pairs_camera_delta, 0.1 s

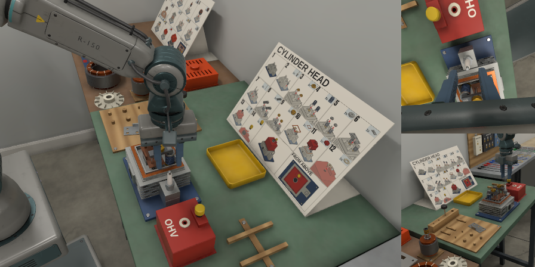R -70 61 672, -5 75 66, -97 11 -20, 33. Base. Camera 1454, 5 -75 -66

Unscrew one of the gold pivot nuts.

position x=-22 y=-44 z=+29 rotation rx=-0.3 ry=+4.9 rz=+4.3 | base forward=+0 left=+0 turn_left=+0.0
